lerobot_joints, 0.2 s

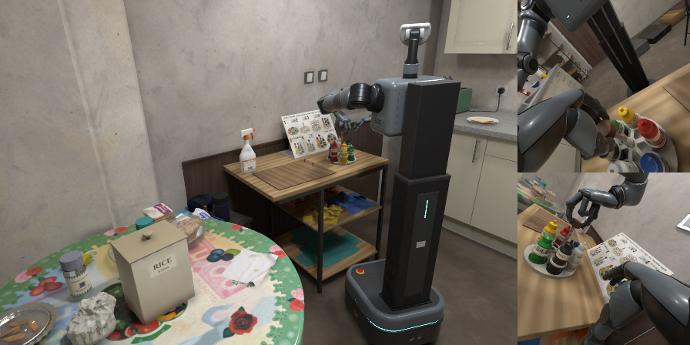R joints 55 26 -22 38 92 -72 -78, 707 -161 135, 7 28 -96, 26 92 29, 96, tips 17 -13 122, 29 106 123, 6 107 125, -18 107 121. L joints 68 25 -54 57 103 -103 -106, 579 61 187, 1 -1 -100, 87 49 0, 31, tips 17 -23 123, 26 -70 125, 6 -70 125, -14 -43 56. Torso joints 745. Base. Camera -1325 986 762, 91 -18 -37, -21 -98 -5
{"right_j1.pos": 55.1, "right_j2.pos": 26.1, "right_j3.pos": -21.9, "right_j4.pos": 38.3, "right_j5.pos": 92.1, "right_j6.pos": -71.9, "right_j7.pos": -77.6, "right_grip.pos": 100, "right_thumb_x.pos": 16.7, "right_thumb_y.pos": -12.8, "right_thumb_z.pos": 121.7, "right_index_x.pos": 29.1, "right_index_y.pos": 106.4, "right_index_z.pos": 123.3, "right_middle_x.pos": 5.6, "right_middle_y.pos": 106.9, "right_middle_z.pos": 124.8, "right_ring_x.pos": -18.0, "right_ring_y.pos": 107.3, "right_ring_z.pos": 121.0, "left_j1.pos": 68.3, "left_j2.pos": 24.8, "left_j3.pos": -54.2, "left_j4.pos": 56.8, "left_j5.pos": 102.6, "left_j6.pos": -103.3, "left_j7.pos": -106.3, "left_grip.pos": 32, "left_thumb_x.pos": 16.8, "left_thumb_y.pos": -23.0, "left_thumb_z.pos": 123.4, "left_index_x.pos": 25.6, "left_index_y.pos": -70.2, "left_index_z.pos": 125.4, "left_middle_x.pos": 5.6, "left_middle_y.pos": -69.9, "left_middle_z.pos": 125.4, "left_ring_x.pos": -13.5, "left_ring_y.pos": -42.6, "left_ring_z.pos": 56.4, "t1.pos": 744.6, "forward.pos": 0.0, "left.pos": 0.0, "turn_left.pos": 0.0}

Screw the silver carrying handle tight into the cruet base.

{"right_j1.pos": 54.9, "right_j2.pos": 26.2, "right_j3.pos": -22.0, "right_j4.pos": 39.0, "right_j5.pos": 92.0, "right_j6.pos": -71.8, "right_j7.pos": -77.2, "right_grip.pos": 99, "right_thumb_x.pos": 16.8, "right_thumb_y.pos": -12.9, "right_thumb_z.pos": 122.3, "right_index_x.pos": 29.1, "right_index_y.pos": 106.5, "right_index_z.pos": 123.3, "right_middle_x.pos": 5.6, "right_middle_y.pos": 107.1, "right_middle_z.pos": 124.8, "right_ring_x.pos": -18.5, "right_ring_y.pos": 107.2, "right_ring_z.pos": 121.0, "left_j1.pos": 64.5, "left_j2.pos": 31.4, "left_j3.pos": -53.3, "left_j4.pos": 66.3, "left_j5.pos": 104.8, "left_j6.pos": -93.9, "left_j7.pos": -90.9, "left_grip.pos": 34, "left_thumb_x.pos": 16.8, "left_thumb_y.pos": -21.0, "left_thumb_z.pos": 122.4, "left_index_x.pos": 25.6, "left_index_y.pos": -71.7, "left_index_z.pos": 124.5, "left_middle_x.pos": 5.6, "left_middle_y.pos": -71.4, "left_middle_z.pos": 124.4, "left_ring_x.pos": -13.4, "left_ring_y.pos": -42.2, "left_ring_z.pos": 56.7, "t1.pos": 744.5, "forward.pos": 0.0, "left.pos": 0.0, "turn_left.pos": 0.0}
